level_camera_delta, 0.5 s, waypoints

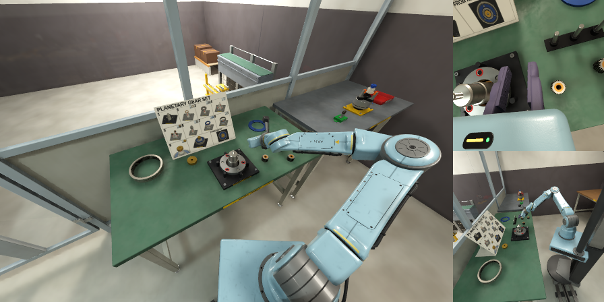R 157 509 583, -25 59 77, 94 -5 35, 25. Base. Head 2 46. Camera 672, 0 72 70, 100 0 0

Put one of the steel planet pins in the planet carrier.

R546549582502520506500 B500500500
